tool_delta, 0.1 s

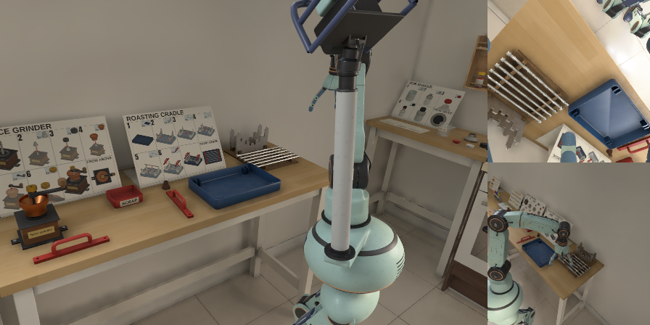R 393 373 1502, 0 100 0, -54 0 -84, 142, tips 0 -82 147, 71 41 147, -71 41 147. Base. Camera 1604, 3 39 92, 100 -6 0

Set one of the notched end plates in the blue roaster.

R500499501500500500500 B501467500
